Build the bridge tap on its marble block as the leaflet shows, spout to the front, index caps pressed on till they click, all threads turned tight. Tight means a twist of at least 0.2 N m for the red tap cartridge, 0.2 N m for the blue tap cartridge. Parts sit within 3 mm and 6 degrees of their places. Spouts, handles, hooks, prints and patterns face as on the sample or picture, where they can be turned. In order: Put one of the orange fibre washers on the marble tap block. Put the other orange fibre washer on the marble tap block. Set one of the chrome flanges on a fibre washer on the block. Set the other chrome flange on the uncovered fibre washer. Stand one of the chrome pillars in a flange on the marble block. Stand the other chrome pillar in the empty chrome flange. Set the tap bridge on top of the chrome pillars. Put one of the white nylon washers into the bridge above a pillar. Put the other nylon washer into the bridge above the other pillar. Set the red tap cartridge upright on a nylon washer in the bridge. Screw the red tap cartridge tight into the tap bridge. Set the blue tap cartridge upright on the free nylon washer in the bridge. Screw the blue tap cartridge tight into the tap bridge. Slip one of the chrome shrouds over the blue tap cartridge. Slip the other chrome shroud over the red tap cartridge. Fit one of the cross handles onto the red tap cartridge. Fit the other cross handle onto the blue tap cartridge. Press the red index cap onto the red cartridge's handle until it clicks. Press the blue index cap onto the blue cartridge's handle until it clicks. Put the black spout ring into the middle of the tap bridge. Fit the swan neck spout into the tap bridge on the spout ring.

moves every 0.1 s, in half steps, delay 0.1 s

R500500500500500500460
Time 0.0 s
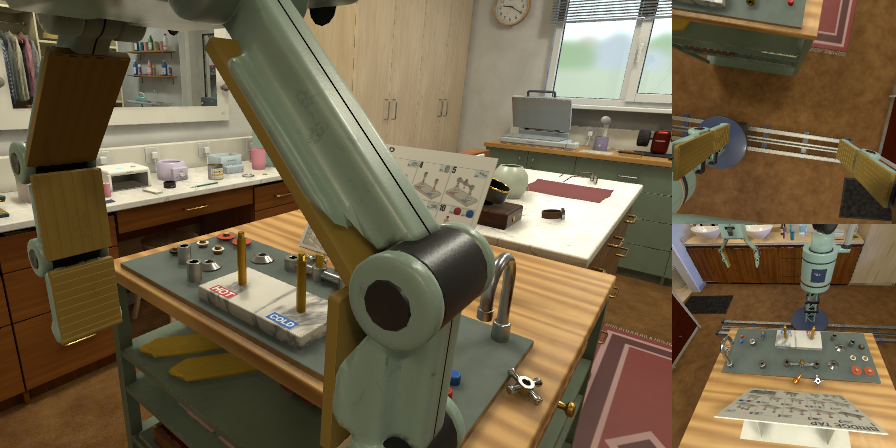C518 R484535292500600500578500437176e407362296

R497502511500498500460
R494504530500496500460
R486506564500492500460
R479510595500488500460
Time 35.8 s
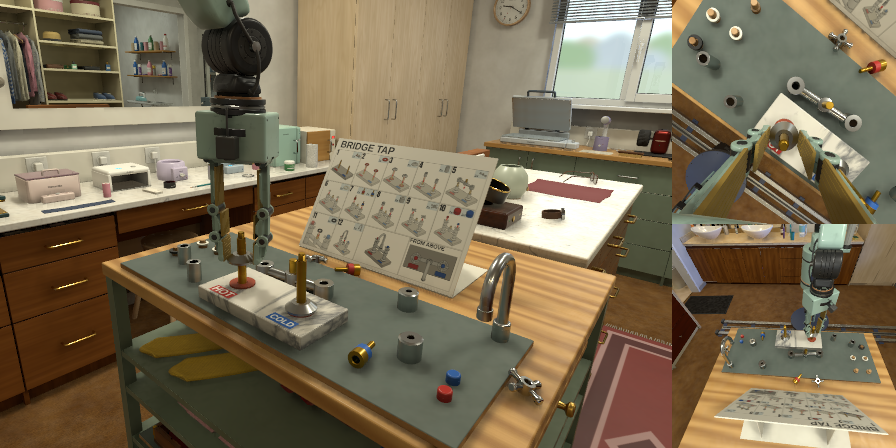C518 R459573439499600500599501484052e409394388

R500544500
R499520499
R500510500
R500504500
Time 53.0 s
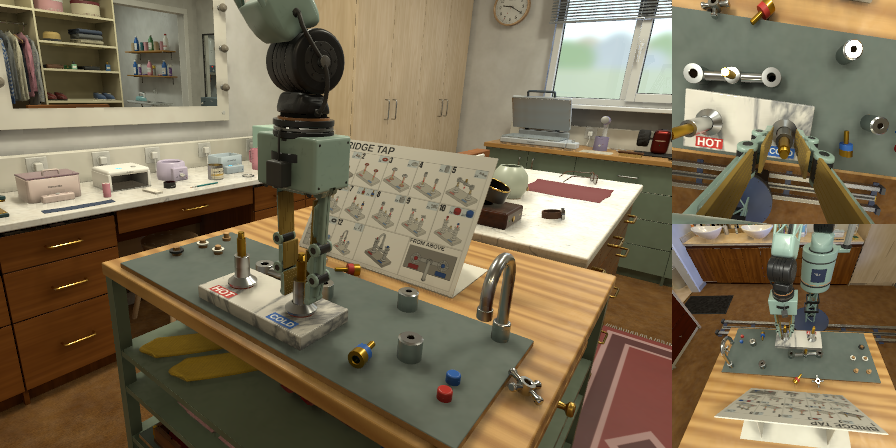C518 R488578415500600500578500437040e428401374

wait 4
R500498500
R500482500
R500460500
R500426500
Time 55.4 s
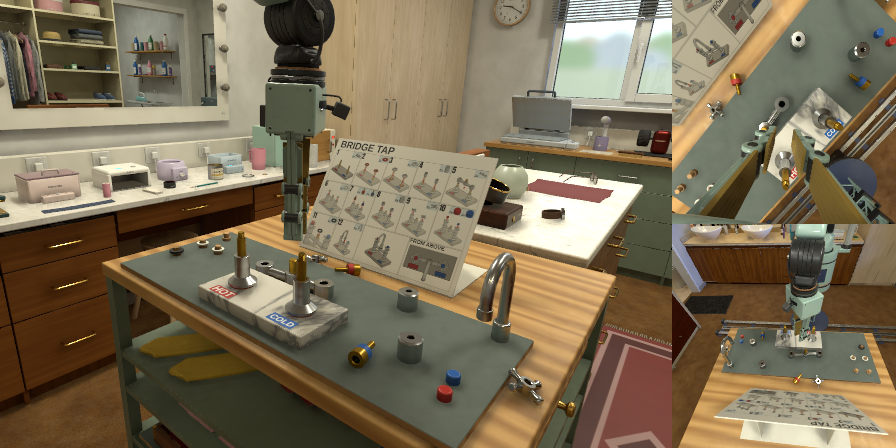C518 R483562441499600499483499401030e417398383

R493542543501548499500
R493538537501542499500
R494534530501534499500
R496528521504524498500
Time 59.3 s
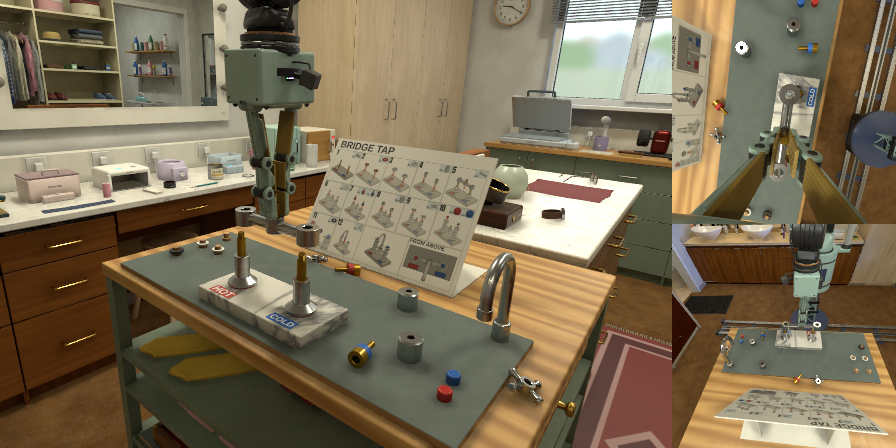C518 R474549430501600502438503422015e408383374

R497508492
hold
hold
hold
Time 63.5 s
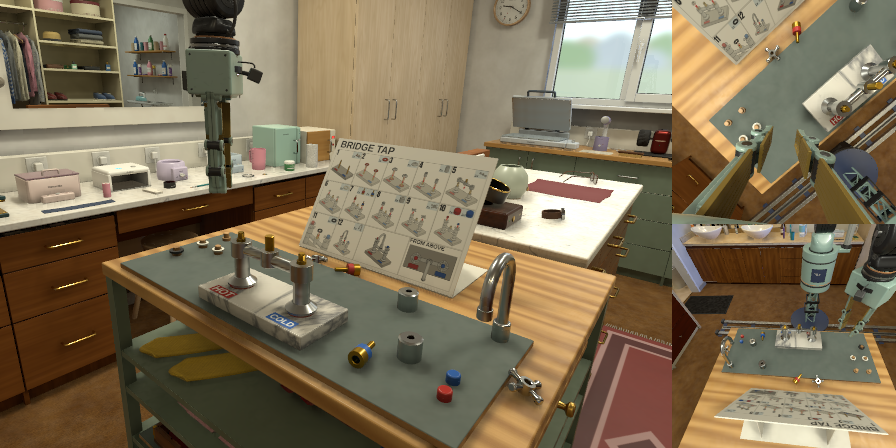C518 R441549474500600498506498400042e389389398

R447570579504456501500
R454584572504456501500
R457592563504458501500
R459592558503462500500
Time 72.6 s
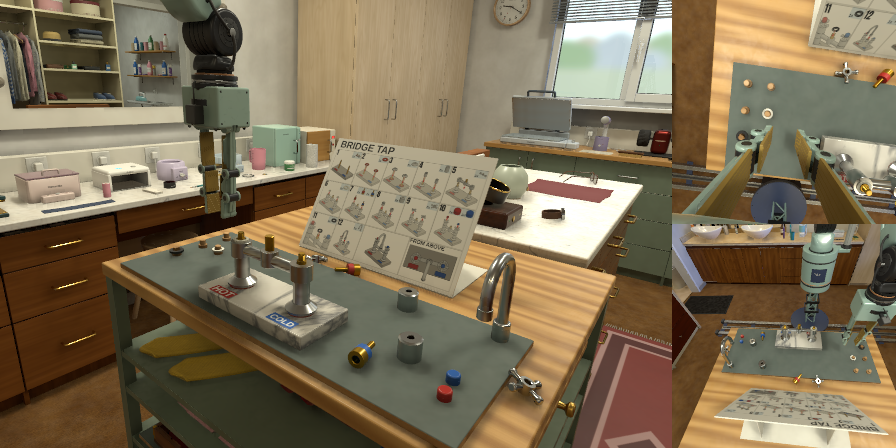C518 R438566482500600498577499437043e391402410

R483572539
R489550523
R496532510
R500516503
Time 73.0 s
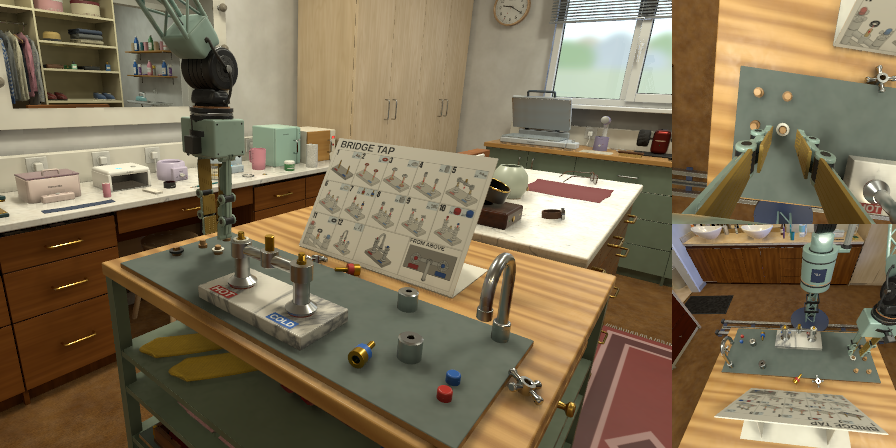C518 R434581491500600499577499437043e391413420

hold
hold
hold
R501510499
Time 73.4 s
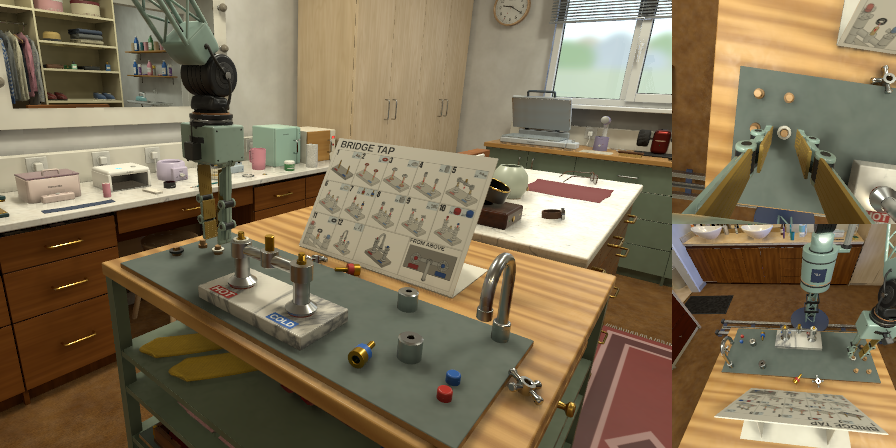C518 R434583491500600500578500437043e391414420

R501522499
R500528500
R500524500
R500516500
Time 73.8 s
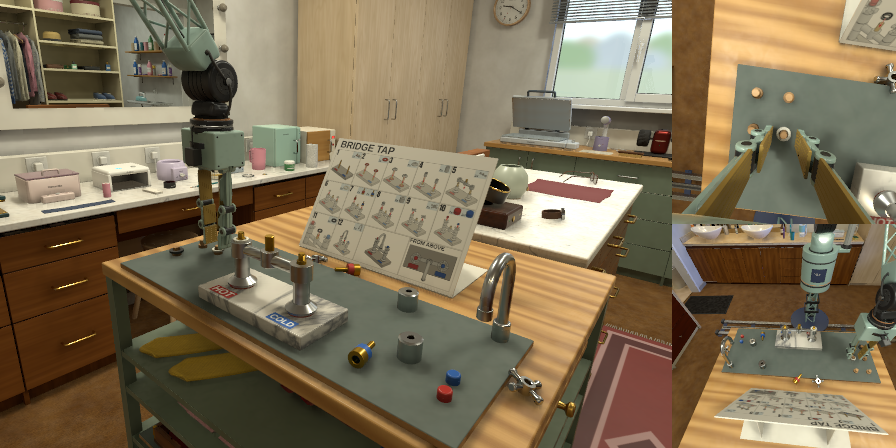C518 R434586491500600500578500437043e392417421

R500510500
hold
hold
R500500500500500500473
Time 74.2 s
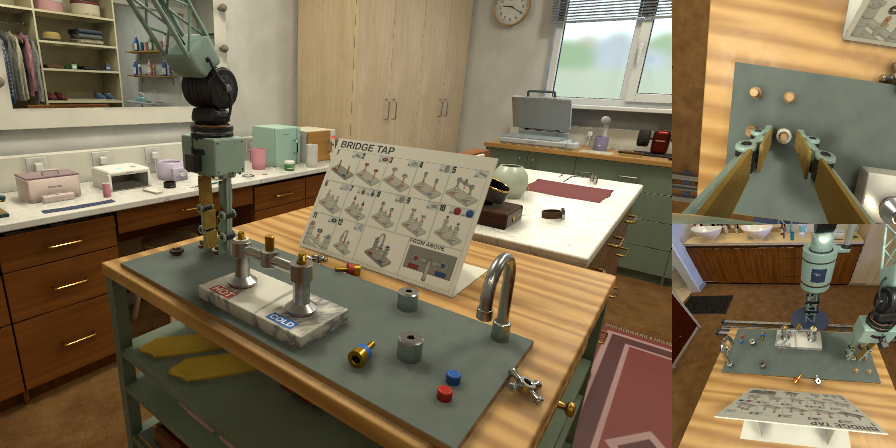C518 R434589491500600500578500437043e393418422

hold
hold
hold
hold
hold
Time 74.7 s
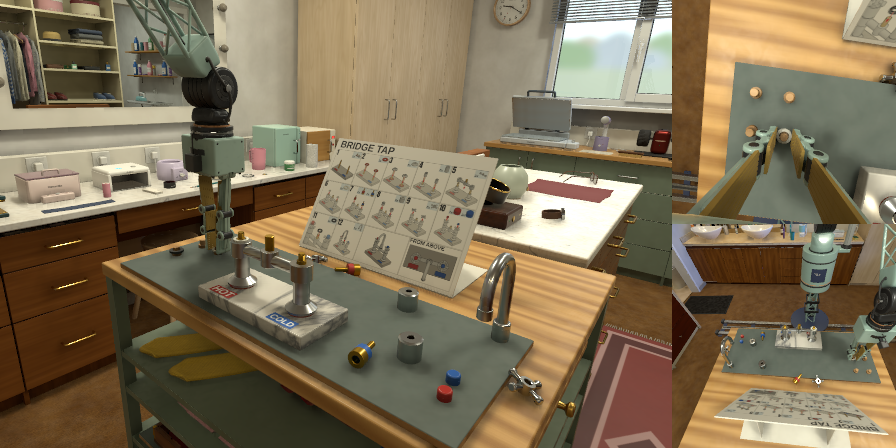C518 R434589491500600500578500437027e393418422

hold
hold
R500482500
R501462496
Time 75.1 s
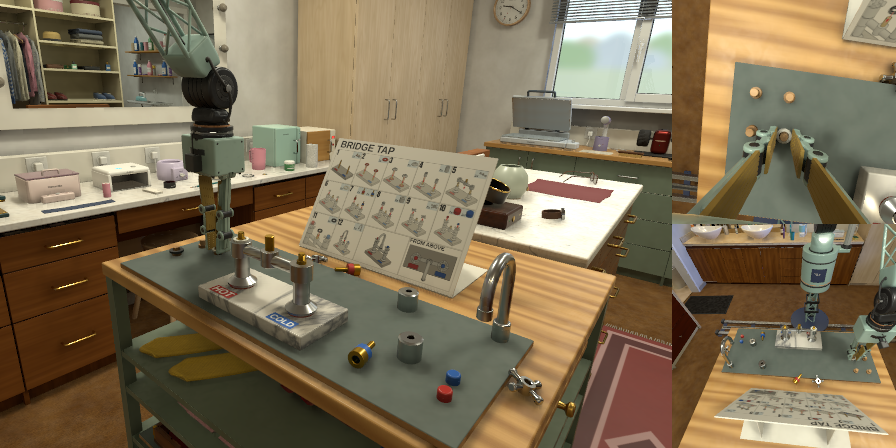C518 R434589491500600500578500437026e393418422

R514432480
R529414461
R540400447
R541400439
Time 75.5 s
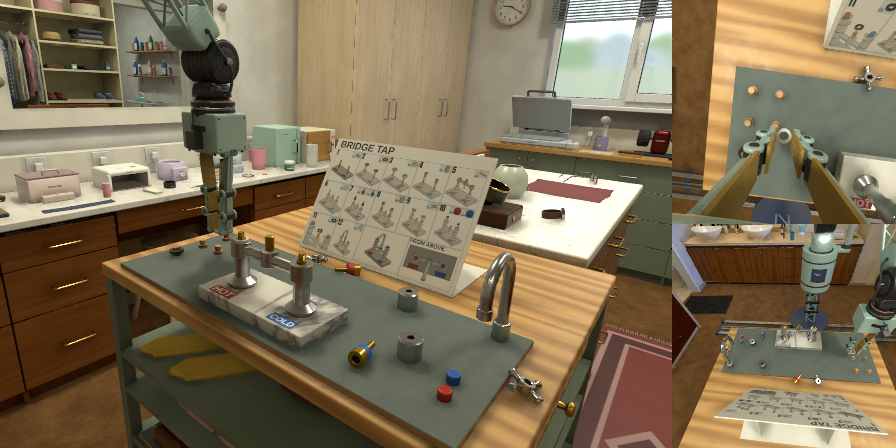C518 R438574486501600501578500437026e392408415

R545406435
R548408432
R554420422
R561436415
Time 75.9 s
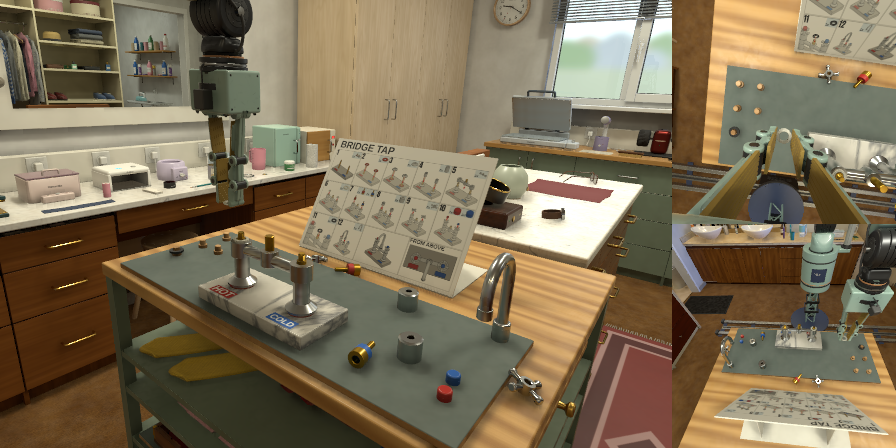C518 R448554472500600502577501437026e393394400

R567460406
R569480400
R573492396
R573498396
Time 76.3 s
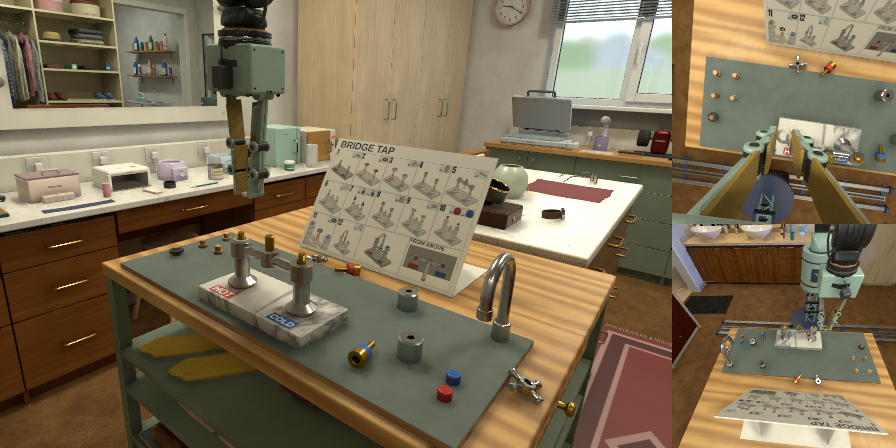C518 R460546455500600502578501437026e399386387

R572500397
R571506399
R571514399
R565526405
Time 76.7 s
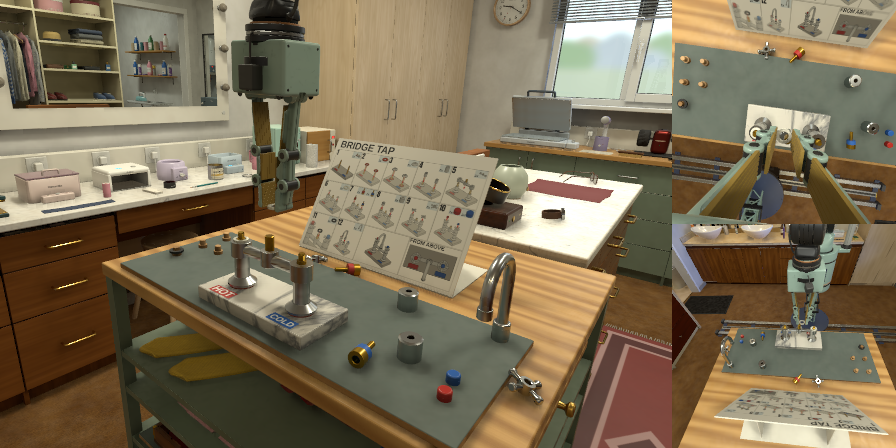C518 R477546430499600502578501437026e408384374

R553542424
R537550447
R522546471
R508532488
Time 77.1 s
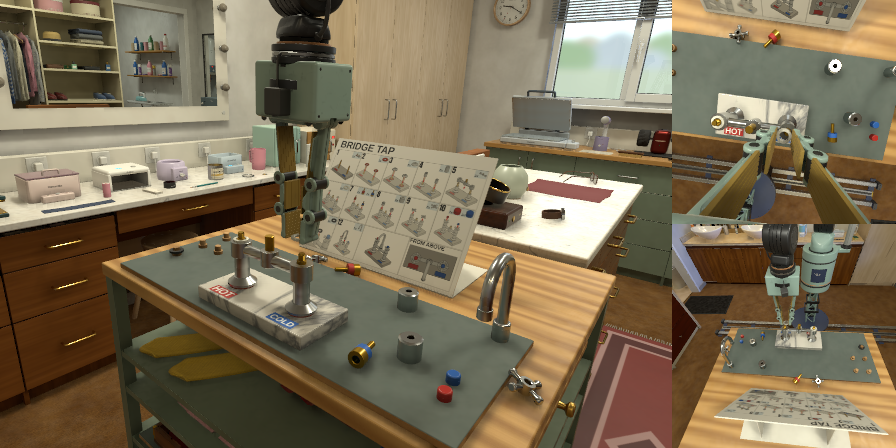C518 R488555416499600501577502437026e418387367

R501516499
hold
hold
hold
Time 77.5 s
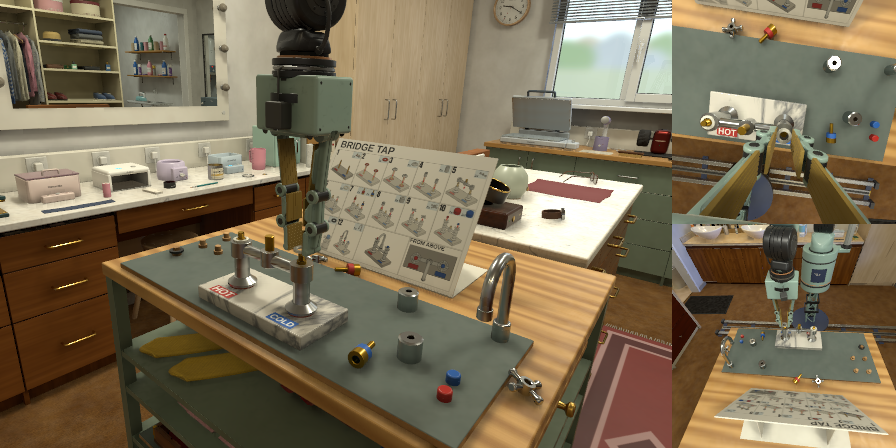C518 R488558415500600500578500437026e419389368

R500508500
R500514500
R500518500
R499516501
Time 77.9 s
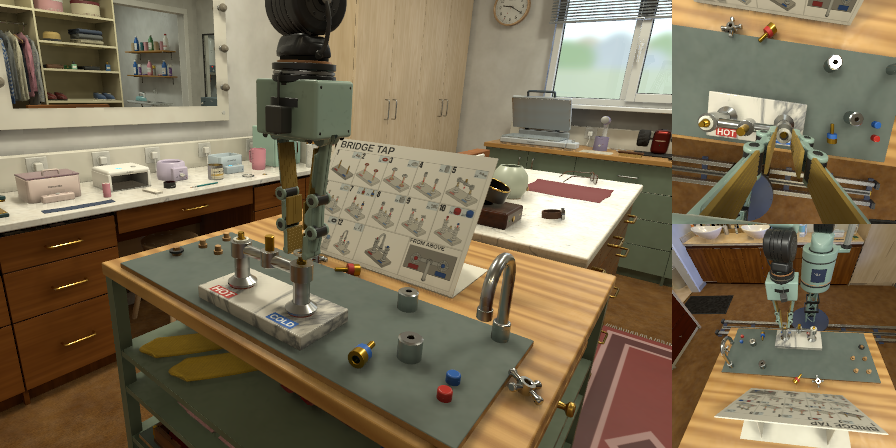C518 R488560415500600500578500437026e420390368

R499514501
R500510500
R500506500
R500506500
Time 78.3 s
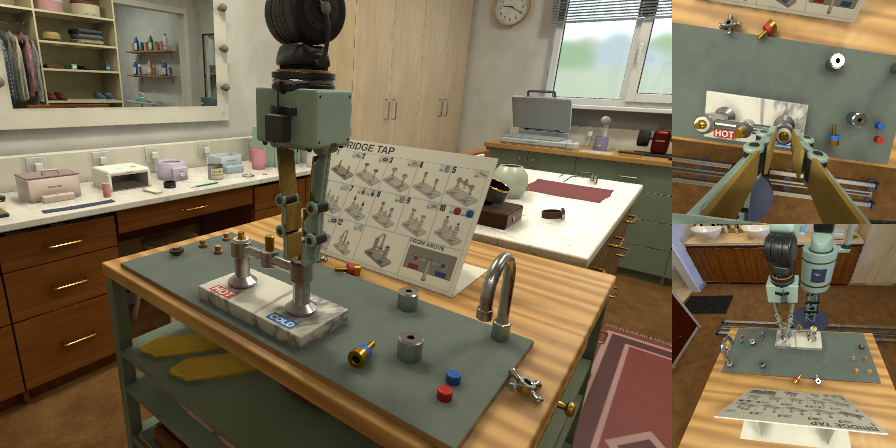C518 R488562415500600500578500437026e421392369

R500506500
R500504500500500500513
hold
hold
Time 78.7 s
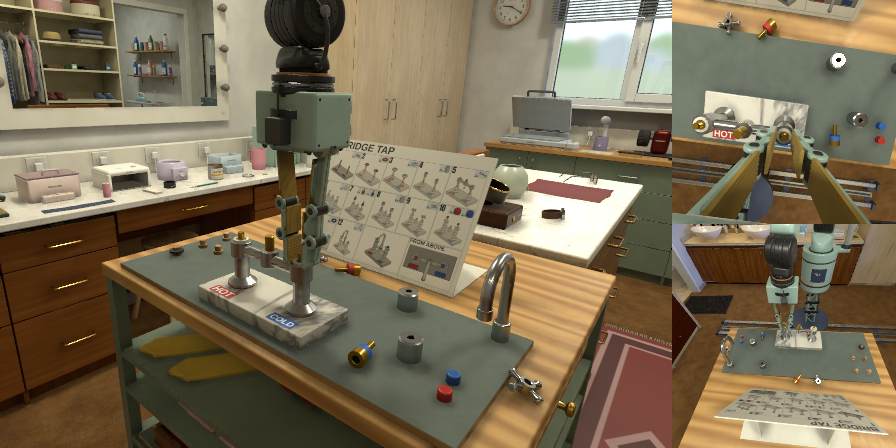C518 R488563415500600500578500437026e421392370

hold
hold
hold
hold
hold
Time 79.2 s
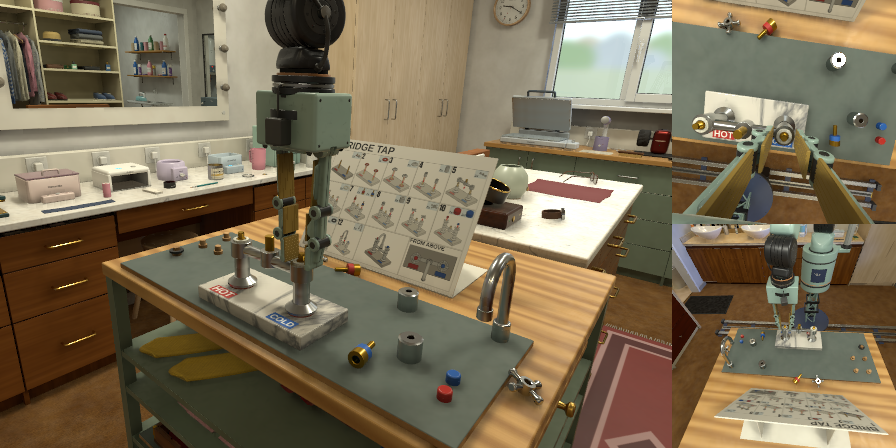C518 R488563415500600500578500437040e422392370

hold
R500484500
R503470506499502499500
R514472535497512497500
R526492571496520496500
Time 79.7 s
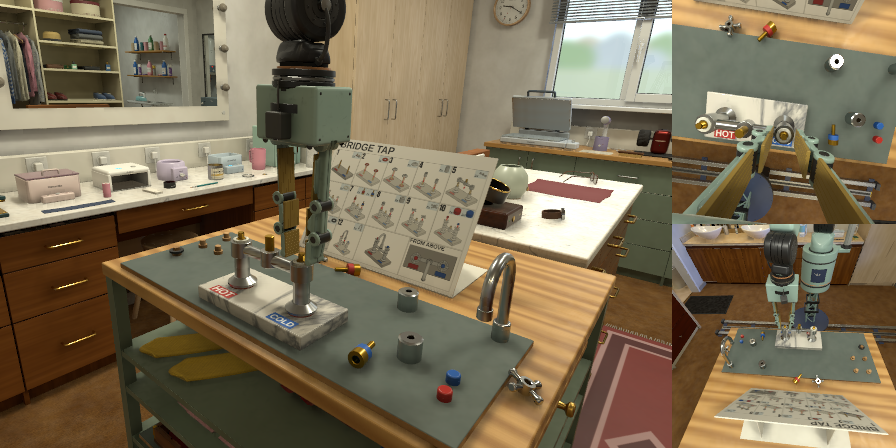C518 R488560415501600500577500436040e420391369

R535520597491526495500
R538534602491528492500
R541544605491530492500
R541546605493530490500
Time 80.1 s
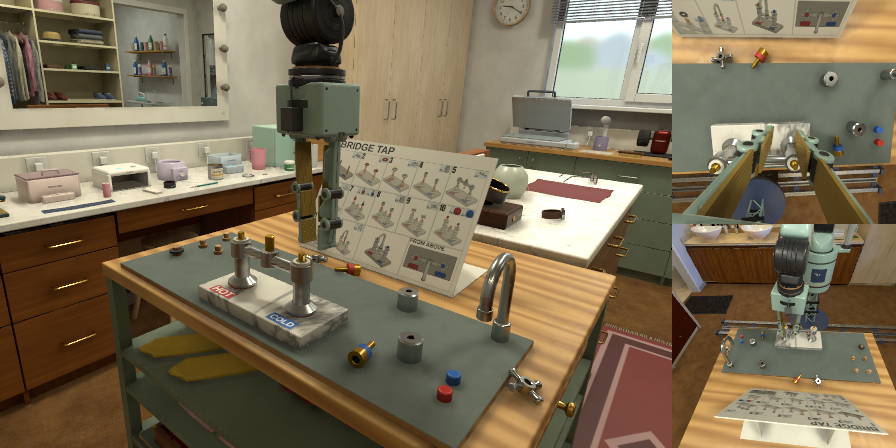C518 R495562433503600495565494424040e422401381

R541544605494528489500
R538544605494528489500
R538544602495528490500
R538546599495528490500
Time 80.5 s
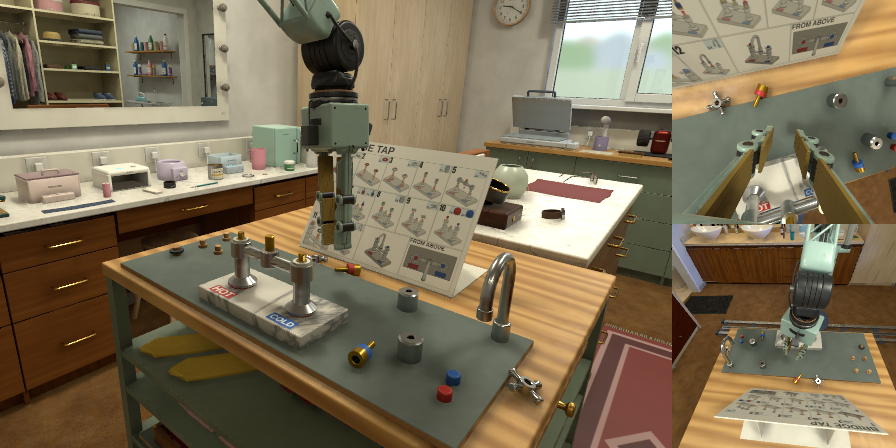C518 R503570455505599486546486412040e426423398

R534542584497524489500
R527540567498518490500
R518534542500510492500
R511526521
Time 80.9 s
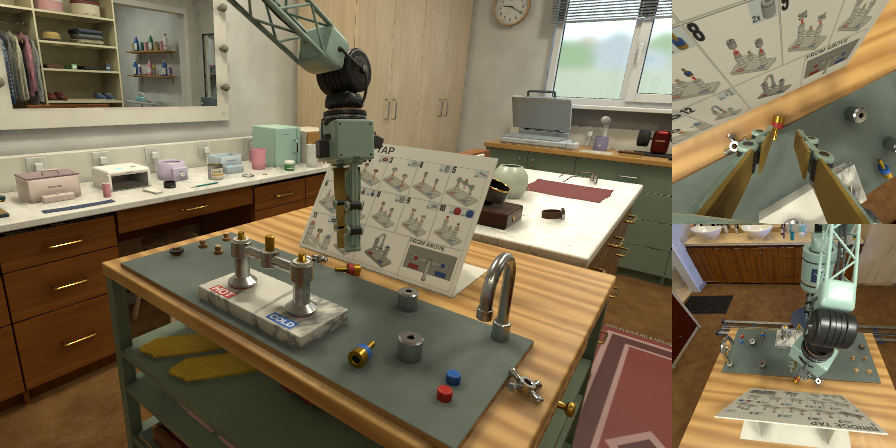C518 R509578472507598481529479406040e428448411

R504512507
R504504501503500497500
hold
hold
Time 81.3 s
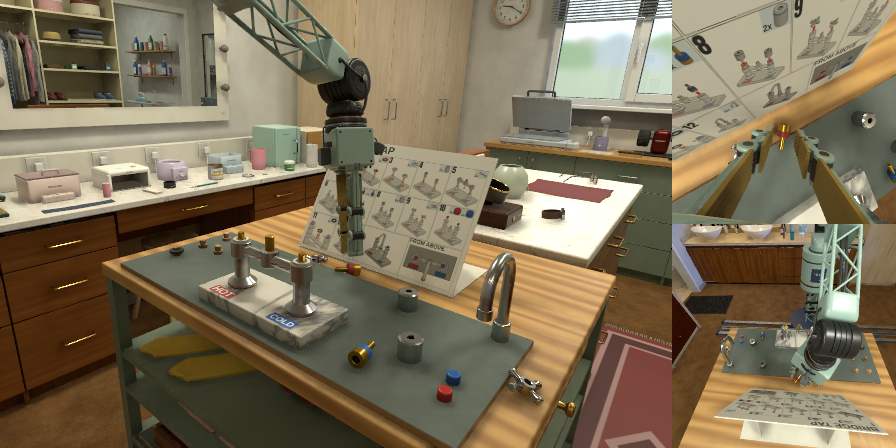C518 R511582475509598480527479406040e428453413

R500516497501502499500
R501534493
R503544491500502497500
R503538491
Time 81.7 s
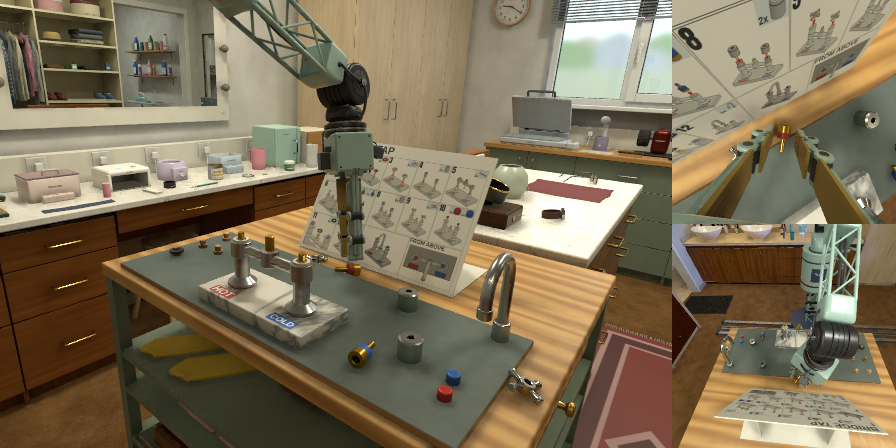C518 R511585474509598481526479406040e429453413

R501524496
R501512499
hold
R500500500500500500475
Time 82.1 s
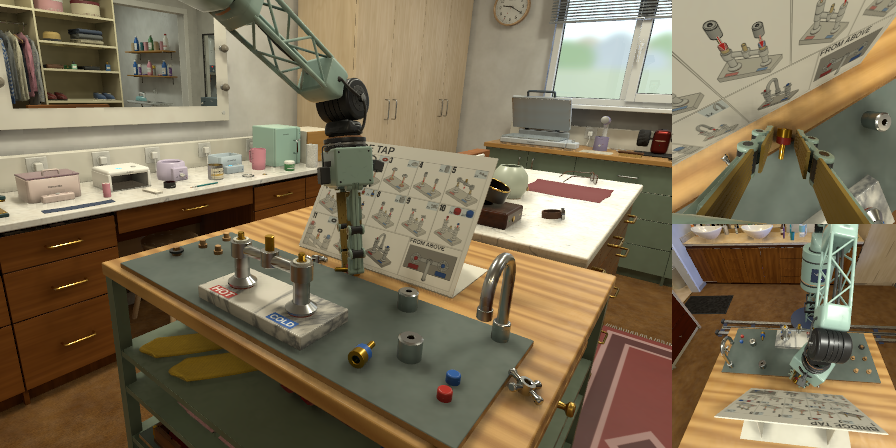C518 R511591473510598481525479406040e430456414

hold
hold
hold
hold
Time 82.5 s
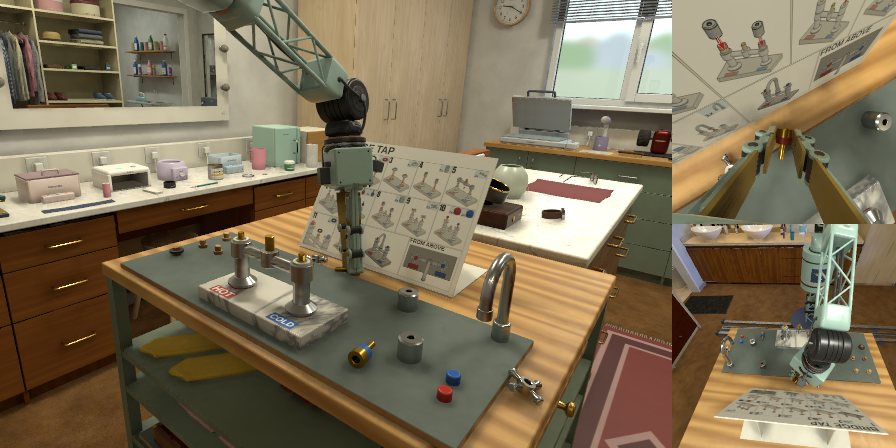C518 R511591473510598481525479406026e430456414

hold
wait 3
R499484499499498501500
R491468495496494504500
R476460488485484510500
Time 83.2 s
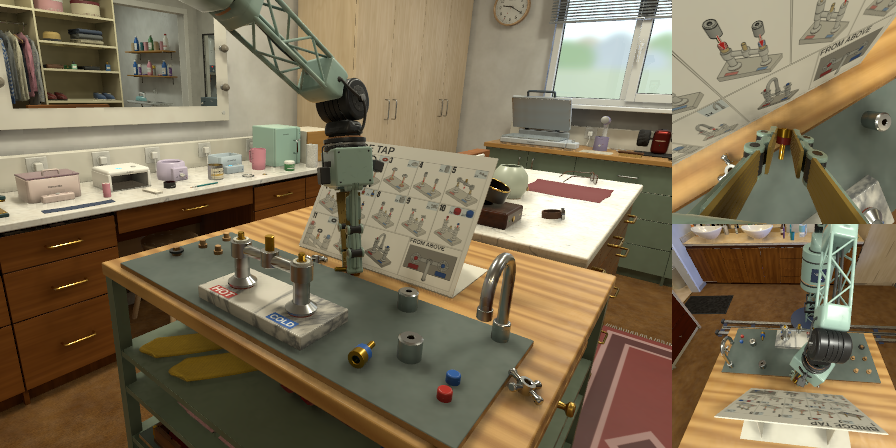C518 R511591473510598480525478406025e429456413

R461466480474476516500
R454470476465470519500
R450468472461468521500
R448466473460468522500
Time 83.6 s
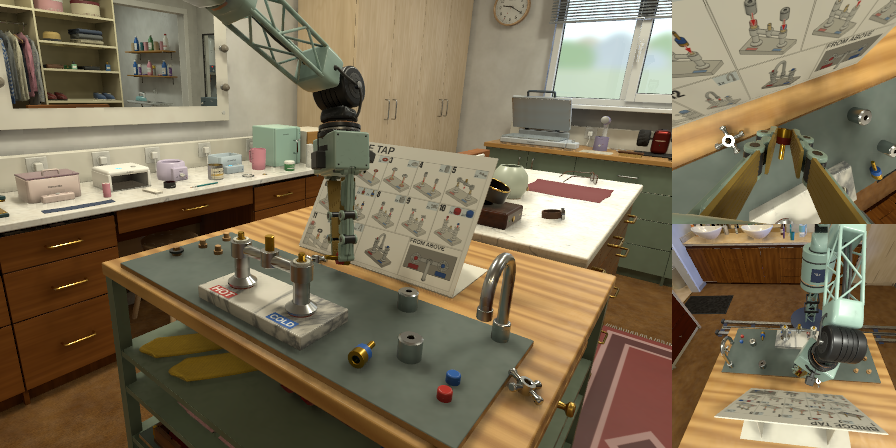C518 R506584470506595471539471413025e427456416

R448470473460470522500
R450468472460470522500
R450466472460468522500
R450468472460468522500
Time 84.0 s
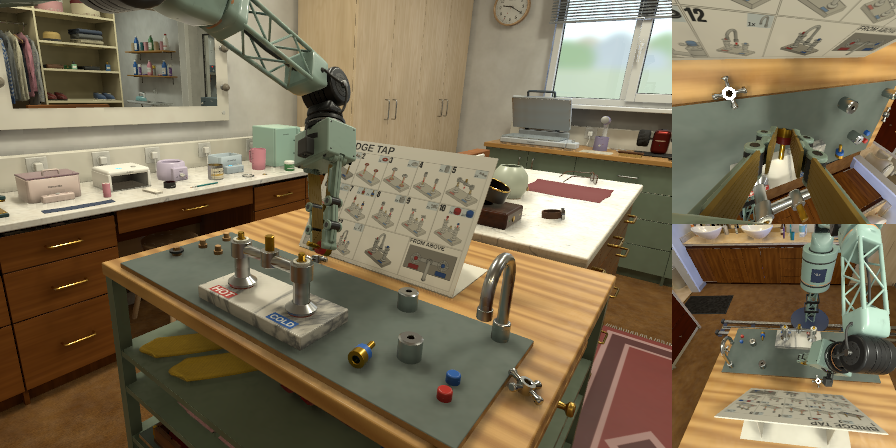C518 R494575464502584446566458437025e422465423

R448468473460468522500
R451468473461468521500
R451466473461468521500
R448466473461470521500
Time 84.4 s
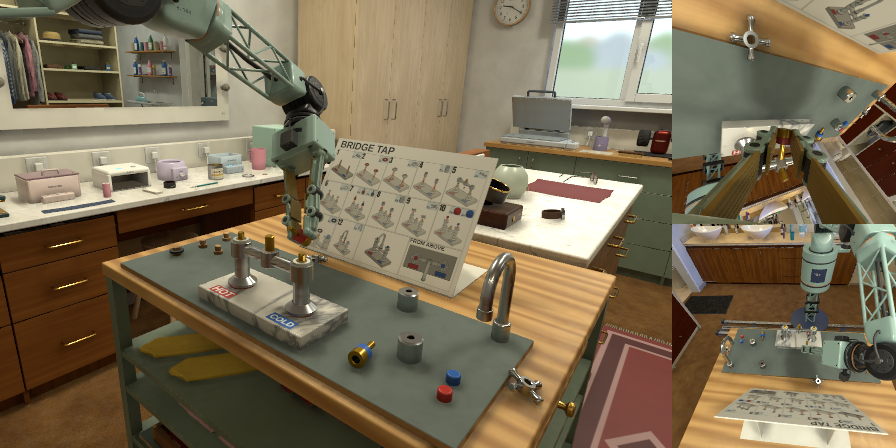C518 R484568458506568427584457467025e414468430

R450466475461470521500
R450466475461468521500
R450466475461468521500
R450466475462468522500
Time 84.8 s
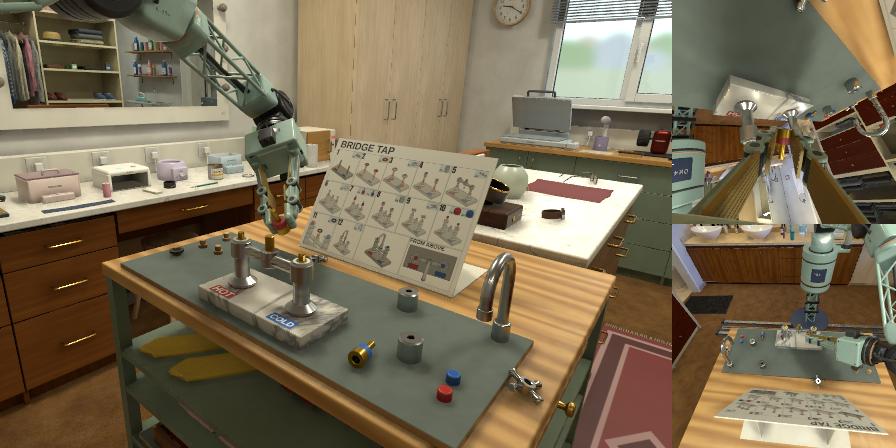C518 R474561452516549414594466498025e405465436

R450470475462470522500
R451476476464470521500
R453484477467472521500
R458504480471476519500
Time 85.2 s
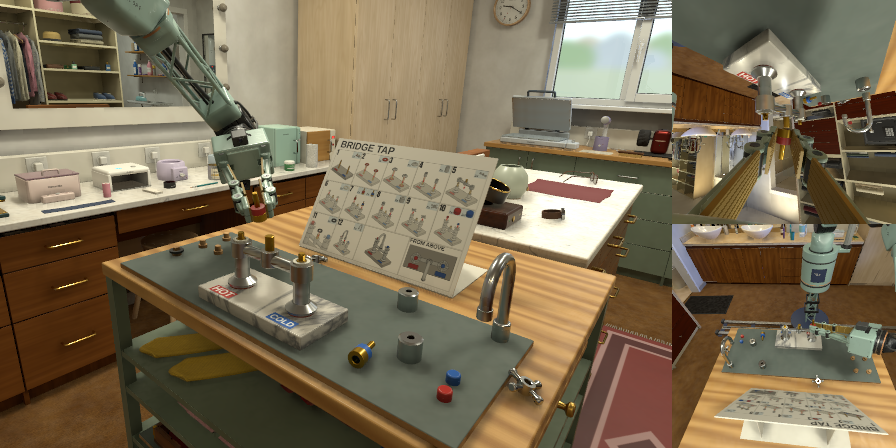C518 R464555447532529410594483529025e393457440

R467522483475480515500
R481530491485490508500
R491526497494498503500
R499518499
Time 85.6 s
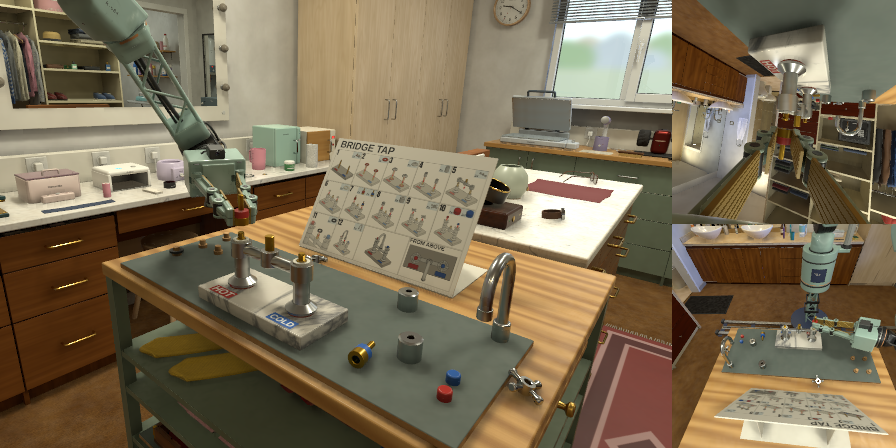C518 R457558443544517412589499545025e386458444

hold
R500500500
hold
hold
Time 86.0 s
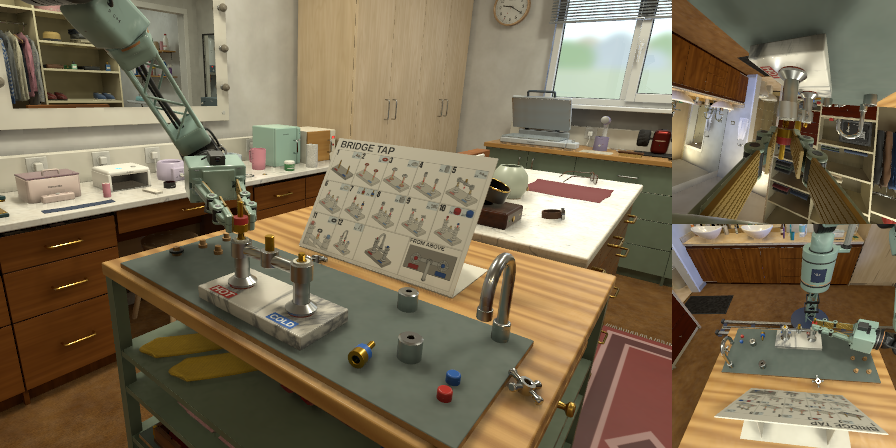C518 R457560443543517411590499544025e387459444

hold
R500504500
R499510501
R500512500
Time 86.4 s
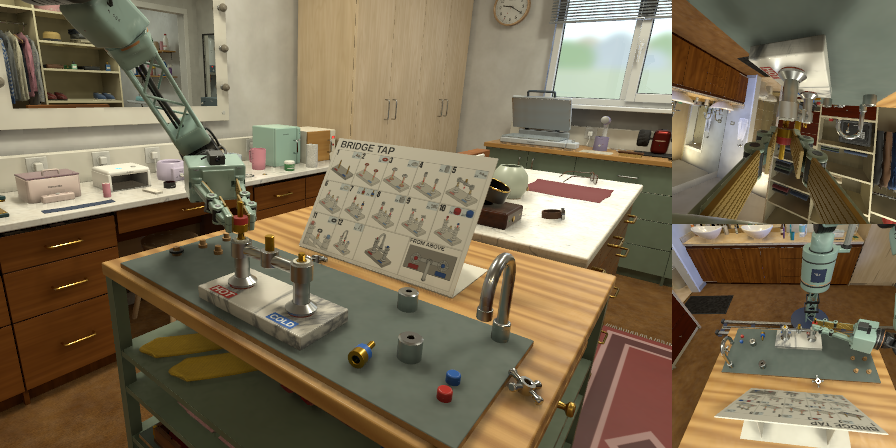C518 R457560443543517411590499544025e386459444

R500510500
R500508500
R499506501
hold
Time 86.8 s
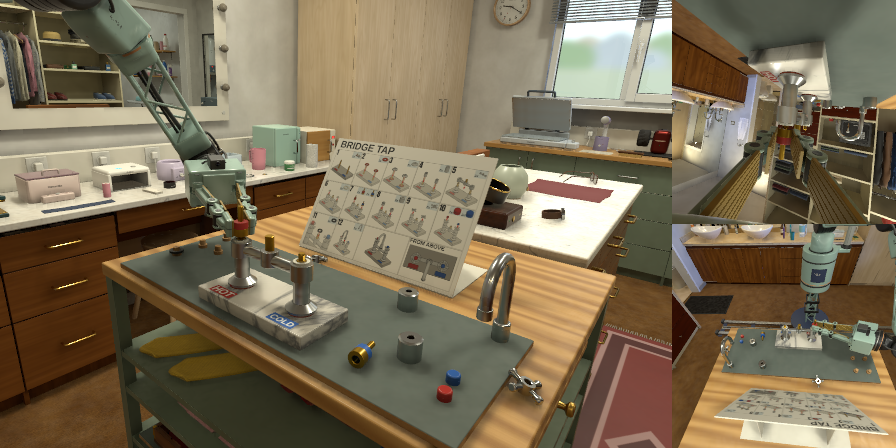C518 R457562443543517411590500544025e387462445

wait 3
R500502500
R500502500501500501516
hold
hold
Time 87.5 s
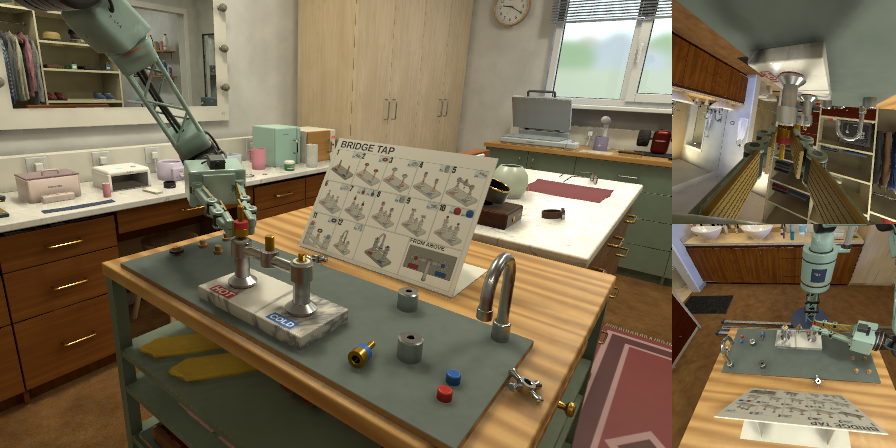C518 R457562443543517411590500544025e387461445

R499500501500500500500
hold
R500500500
R501500499501500501500
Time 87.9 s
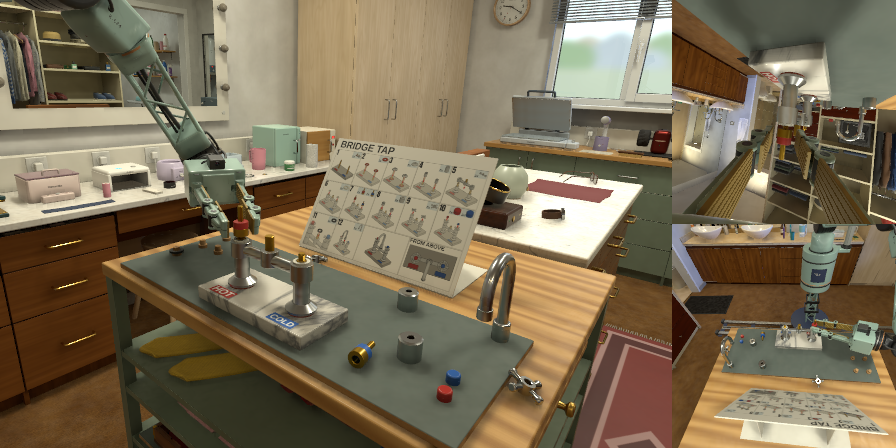C518 R457562443543517412590500544042e387461445

R500498497507496504500
R499496499517494508500
R498494496529490516500
R501494496537486522500
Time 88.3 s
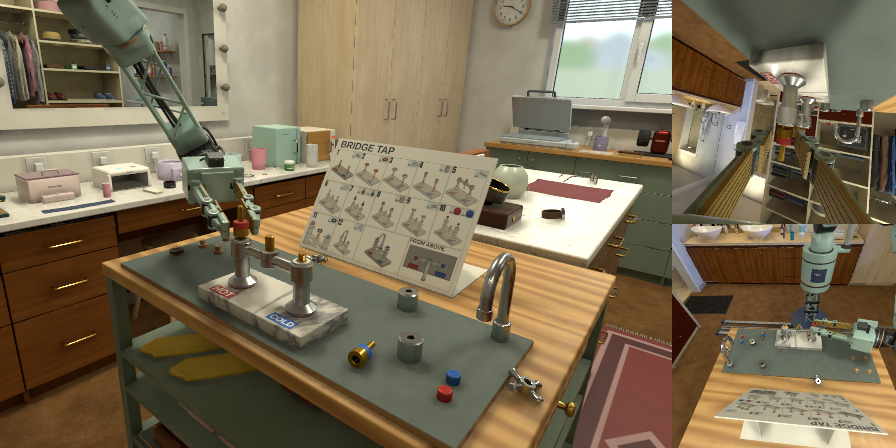C518 R457562443545523414589500546042e386456443

R500492494540484524500
R498492496543484527500
R501494496543486530500
R501492493546486533500
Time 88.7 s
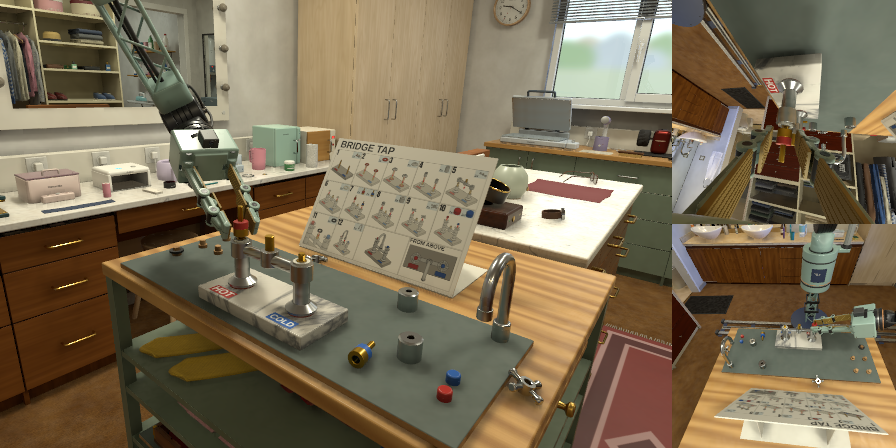C518 R457561442549550429582500557042e383428433

R503496494546484535500
R503494491546482541500
R504496493548480545500
R507496493545482543500
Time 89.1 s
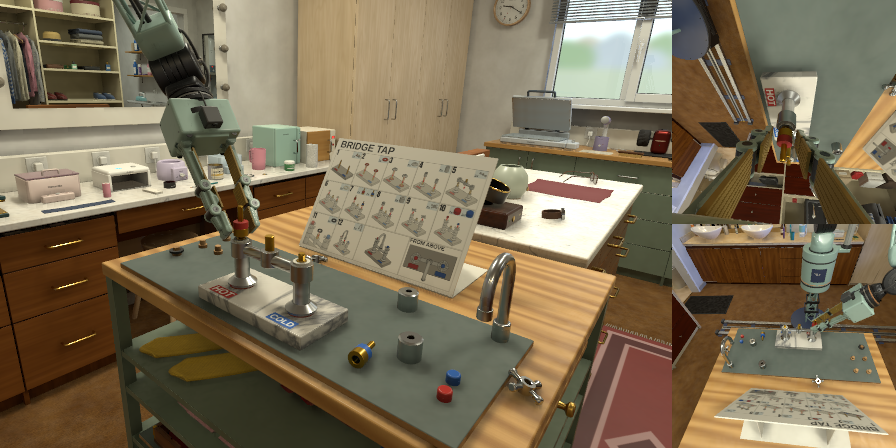C518 R457560441543576450575500566042e385402414

R507496496539486540500
R507498496534486537500
R507500496529486536500
R507500496528488535500
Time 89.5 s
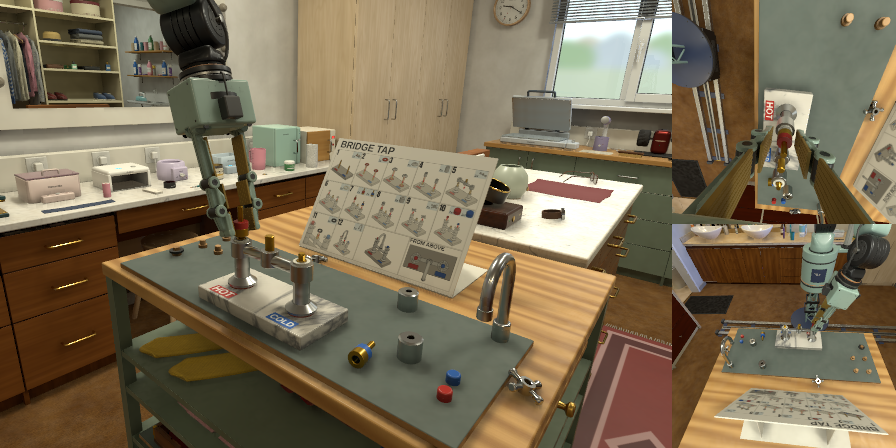C518 R458560439521596482565500576042e393388394

R507504498524490530500
R504504498518492522475
R500502500510496512500
hold
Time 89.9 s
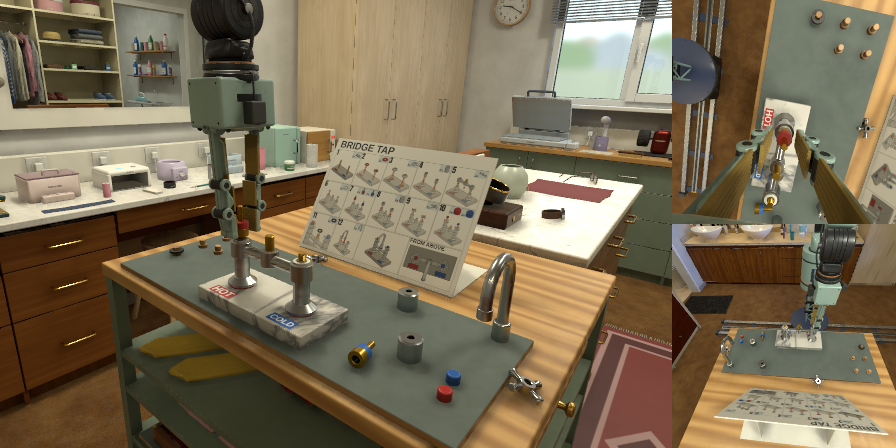C518 R459560439503600498558500581041e402387385

hold
hold
hold
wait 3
R500500500500534500500
